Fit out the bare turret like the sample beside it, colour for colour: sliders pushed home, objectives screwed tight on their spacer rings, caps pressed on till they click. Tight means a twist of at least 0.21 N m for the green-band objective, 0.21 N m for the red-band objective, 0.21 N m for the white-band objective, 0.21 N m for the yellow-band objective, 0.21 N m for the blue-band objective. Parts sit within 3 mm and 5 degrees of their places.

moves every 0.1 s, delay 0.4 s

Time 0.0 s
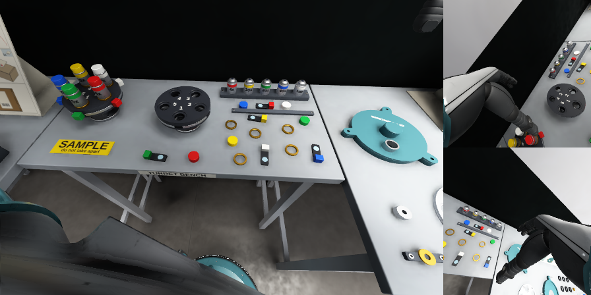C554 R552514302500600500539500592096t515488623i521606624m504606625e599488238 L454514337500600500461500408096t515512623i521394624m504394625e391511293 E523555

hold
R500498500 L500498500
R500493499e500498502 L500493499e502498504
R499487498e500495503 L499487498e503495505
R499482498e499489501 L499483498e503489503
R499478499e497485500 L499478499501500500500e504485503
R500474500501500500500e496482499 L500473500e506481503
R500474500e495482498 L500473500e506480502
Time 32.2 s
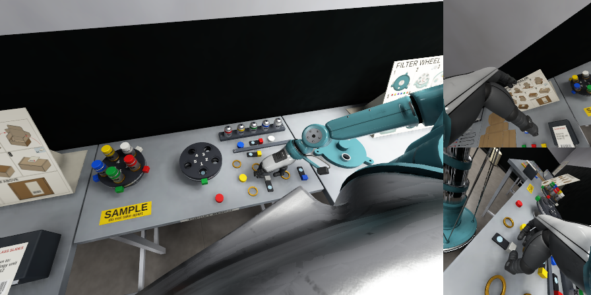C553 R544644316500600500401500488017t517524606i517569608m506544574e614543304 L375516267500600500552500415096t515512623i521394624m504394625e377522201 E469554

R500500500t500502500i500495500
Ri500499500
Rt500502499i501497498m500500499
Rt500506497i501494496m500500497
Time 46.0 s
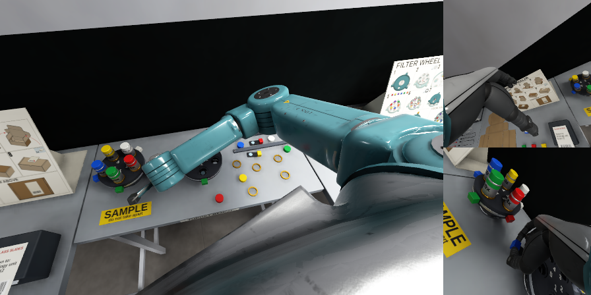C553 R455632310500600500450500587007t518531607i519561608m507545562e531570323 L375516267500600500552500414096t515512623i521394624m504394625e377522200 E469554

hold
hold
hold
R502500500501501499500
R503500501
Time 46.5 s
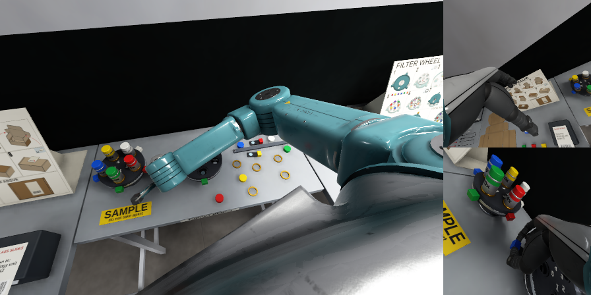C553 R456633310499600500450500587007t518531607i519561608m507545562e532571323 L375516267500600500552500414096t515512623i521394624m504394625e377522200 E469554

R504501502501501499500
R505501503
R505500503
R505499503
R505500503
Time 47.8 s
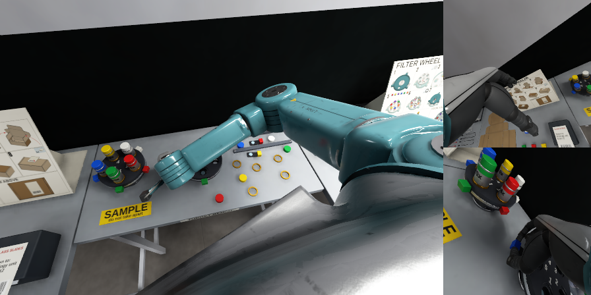C553 R461633313501600501451499587007t518531607i519561609m507545562e536570325 L375515267500600500552500415096t515512623i521394624m504394625e377522200 E469554

R505499503
R505499503
R505500503
R506500503
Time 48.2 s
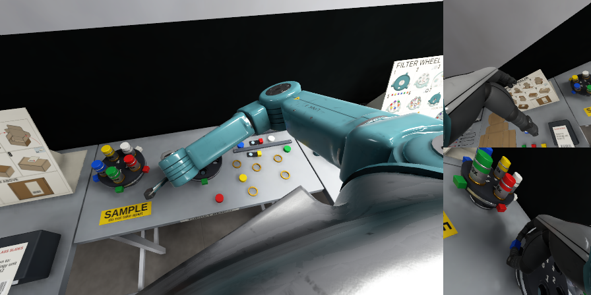C553 R463633314501600501451499587007t518531607i519561609m507545562e538569326 L375515267500600500552500415096t515512623i521394624m504394625e377522200 E469554

R506499502
R505499502
R500500500
hold
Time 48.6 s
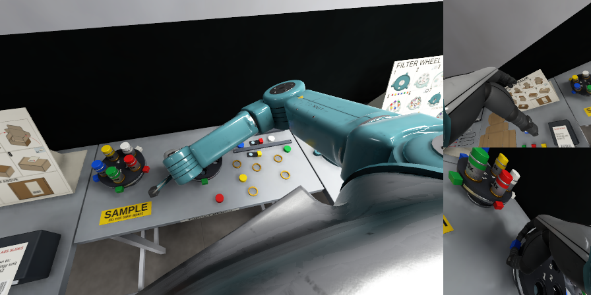C553 R465633316501600501451499587007t518531607i519561609m507545562e541569326 L375515267500600500552500414096t515512623i521394624m504394625e377522200 E469554

hold
hold
hold
hold
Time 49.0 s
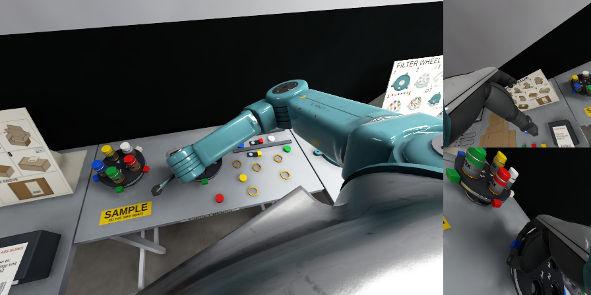C553 R466633316501600501451499587007t518531607i519561609m507545562e542569327 L375515267500600500552500414096t515512623i521394624m504394625e377522200 E469554

R500499500t500507497i501490494
R500498500t500503499i500495498
Rt500499500i501500500
R500497500i500501500
R500491500t500498500i500502500
R502486501t500497500i500502499
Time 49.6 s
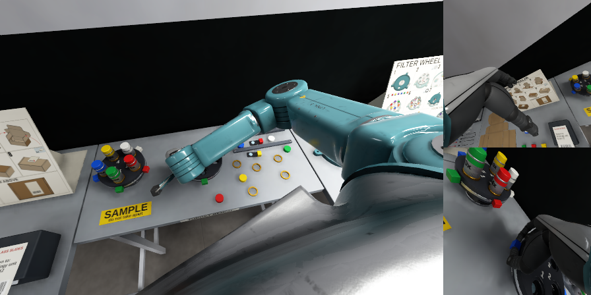C553 R466633316501600501451499587007t518531607i518561609m507545562e542569326 L375515267500600500552500415096t515512623i521394624m504394625e377522200 E469554

R512482504500503499500t500496500i500505499m500500502
R525480509500505498500t499493500i499508499m500499506
R537486513501507498500t499496500m500498507e530488507
R545494516501508497500t499498499m500499507e536490505
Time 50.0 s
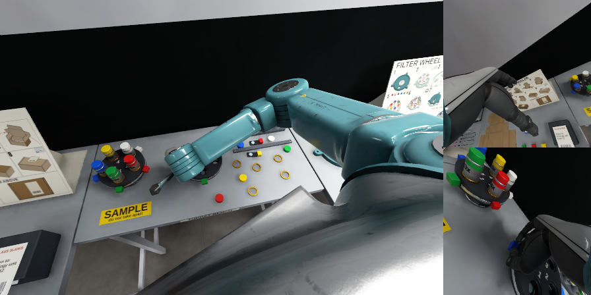C553 R466630316501600501451499587010t518529607i518563609m507545562e542568327 L375515267500600500552500415096t515512623i521394624m504394625e377522201 E469554

R548501517501509497500m500500506e539493502
R548505518501509497500e540493499
R547507517501509497500i500499500m500500503
R547508517501509496500
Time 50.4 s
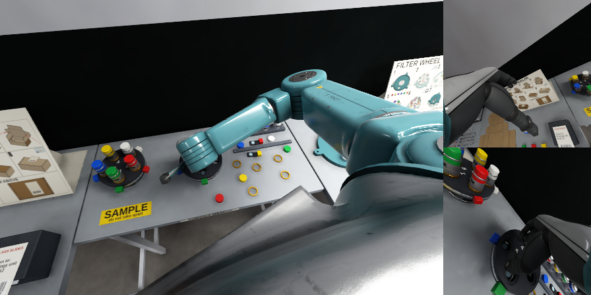C553 R476624320502600502457499590019t517523607i517570608m507544567e550564329 L375516267500600500552500414096t515512623i521394624m504394625e377522200 E469554

R547509517501509496500
R546510517500508497500
R546512517500508497500e535490489
R547512517501509497500
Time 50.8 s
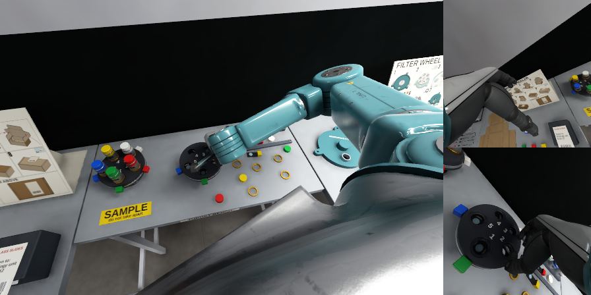C553 R499626328507600503471500596019t517523606i517571608m507543574e568561329 L375515267500600500552500414096t515512623i521394624m504394625e377522201 E469554

R546513517501509497500
R544514516500508497500
R536513514500507497500
R528512510500505498500
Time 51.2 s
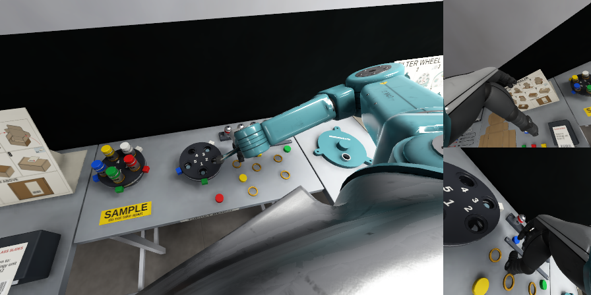C553 R520630335512599502483500599018t517523606i517570608m507543574e584558325 L375515267500600500552500414096t515512623i521394624m504394625e377522200 E469554

R518509506500503499500
R510506504500502499500
R504504502
R501503501
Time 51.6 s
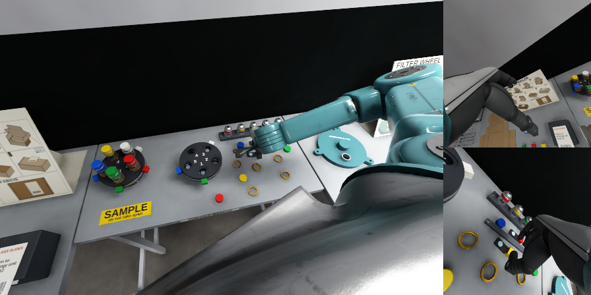C553 R537636342517599501494500600018t517523606i517570608m507543574e596555319 L375515267500600500552500414096t515512623i521394624m504394625e377522201 E469554

hold
hold
hold
R500500500
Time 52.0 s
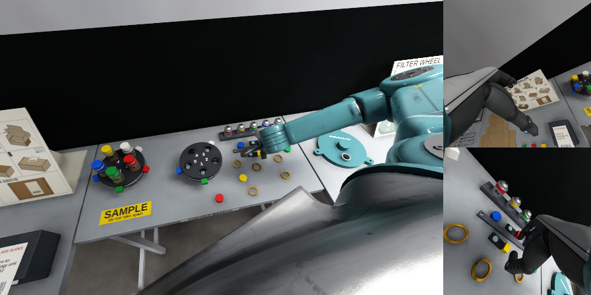C553 R541638343518598500497500600018t517523606i517570608m507543574e598555317 L375515267500600500552500415096t515512623i521394624m504394625e377522201 E469554

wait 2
R500508500
R500516500501501500500t501503500i500497500
R500520500t501505500i500495500e492507504
R501519500
R500511501i500495500
Rt500502500i501495500
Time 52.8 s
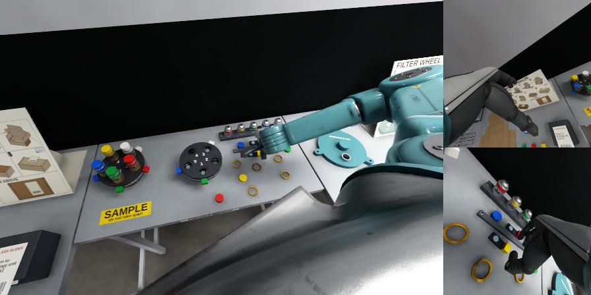C553 R541639343518598500497500600018t517523606i517570608m507543574e597555317 L375515267500600500552500414096t515512623i521394624m504394625e377522201 E469554

Rt500502500i501495500
Rt500502500i501495500
Rt500500499i500499499
Rt500503498i500496497m500500498
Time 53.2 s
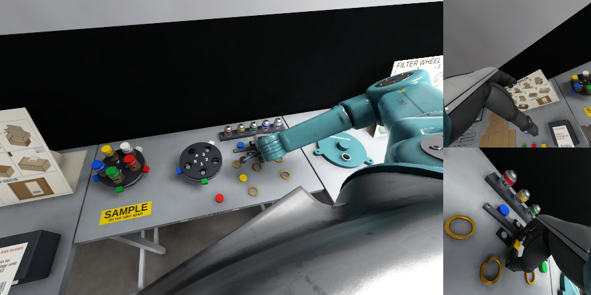C553 R542647343518598501497500600011t517528606i517565608m507543574e595558318 L375515267500600500552500414096t515512623i521394624m504394625e377522200 E469554

Rt501507497i501493496m500500497
Rt501508497i502492496m500500497
Rt501508497i502490496m500500497
Rt500509496m500500497
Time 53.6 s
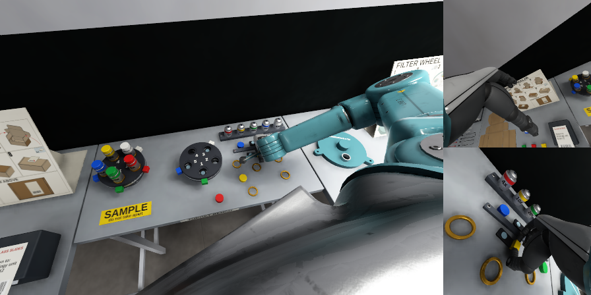C553 R541647343518598501497499600008t517529607i518561608m507543574e594558318 L375515267500600500552500414096t515512623i521394624m504394625e377522200 E469554

R500499500m500500497
R500494500m500500497
R498486500500498500500
R489476501500491500500t500508496m500500497
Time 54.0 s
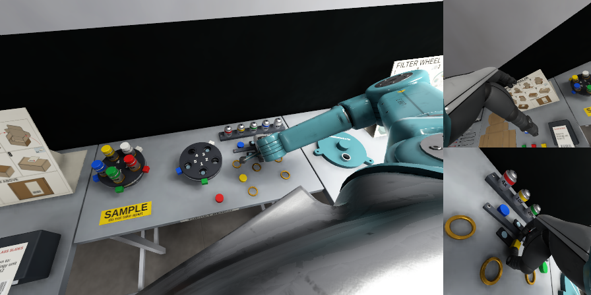C553 R541647343518598501497499600007t518531606i518561608m507543571e594558318 L375515267500600500552500415096t515512623i521394624m504394625e377522200 E469554

R479470502500483500500
R466470503500474500500m500500497
R458473504500467500500
R453477505500463500500e492487509
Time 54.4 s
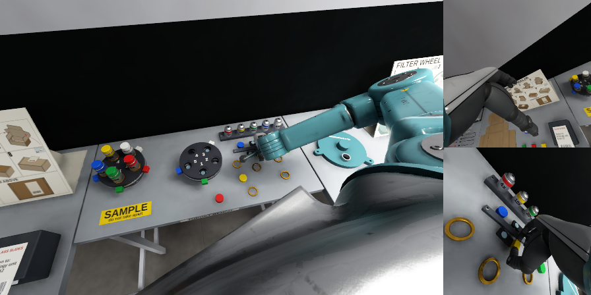C553 R541644343517598501496499600006t518531606i518561609m507543567e596557318 L375515267500600500552500415096t515512623i521394624m504394625e377522200 E469554

R452480505499462501500m500501499e489488510
R451482505499461501500e486489511
R450484505500460500500
R450487505500459500500
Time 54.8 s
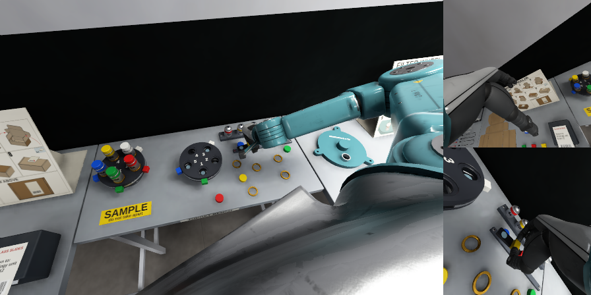C553 R528632345516598507461500592006t518531607i518561609m507543564e596553319 L375515267500600500552500415096t515512623i521394624m504394625e377522201 E469554

R451489504500460501500
R457492504500465501500
R465494503500471500500
R469496503500474500500
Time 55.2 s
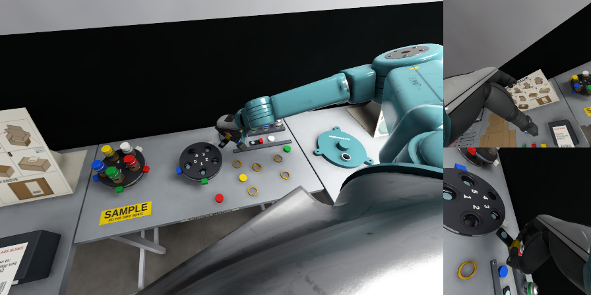C553 R506624347510598514417500555007t518531607i518561609m507544563e589548324 L375515267500600500552500414096t515512623i521394624m504394625e377522201 E469554

R470497504500474501500
R469499504500474501500e474517504
R469501502500474500500e472530502
R468506501500471500500
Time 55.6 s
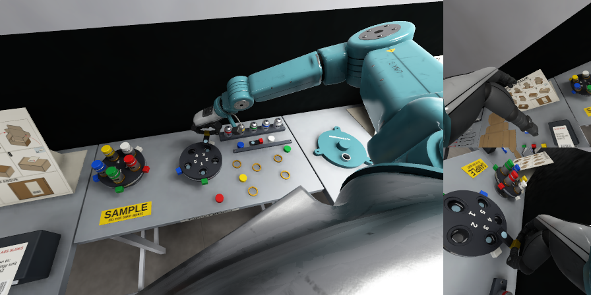C553 R487620349501599517400500506007t518531607i518561609m507544563e575541331 L375515267500600500552500415096t515512623i521394624m504394625e377522200 E469554

R463511501501466500500
R465517498501467501500
R475523496500475501500
R487524497501484500500
